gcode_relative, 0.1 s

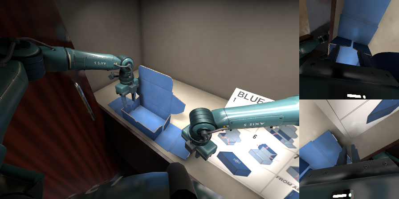R 344 -123 34, 4 -17 -98, -73 -68 9, 14. L 526 208 81, -9 -1 -100, 90 -42 -7, 54. Base. Head 12 42. Camera 108 15 505, 73 15 -67, 20 -98 0

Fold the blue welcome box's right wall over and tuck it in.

T1 G91 G1 X3.2 Y4.7 Z7.9 A0.8 B-0.5 C1.0 S16.2
T2 G91 G1 X0.0 Y0.0 Z0.0 A0.0 B0.0 C0.0 S55.8
